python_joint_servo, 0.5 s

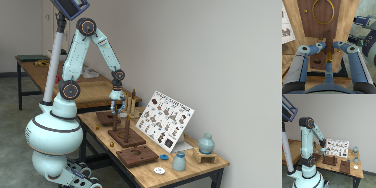R joints 10 -2 141 4 30 -166, 261 -47 167, 1 0 -100, -90 44 -1, 23, tips 0 -19 147, 17 9 147, -17 10 147. Torso joints 188. Base. Camera -547 -1575 839, 52 80 -30, 85 -52 9
arm.servo_j([0.169, -0.035, 2.463, 0.066, 0.521, -2.905])
arm.gripper.move(0.023)
arm.move_thumb(0.000, -0.019, 0.147)
arm.move_index(0.017, 0.009, 0.147)
arm.move_middle(-0.017, 0.010, 0.147)
torso.move(0.188)
base.move(0.000, 0.000, 0.000)

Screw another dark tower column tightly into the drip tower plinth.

arm.servo_j([0.169, -0.033, 2.465, 0.067, 0.518, -1.817])
arm.gripper.move(0.016)
arm.move_thumb(0.000, 0.011, 0.127)
arm.move_index(-0.018, -0.010, 0.116)
arm.move_middle(0.017, -0.010, 0.118)
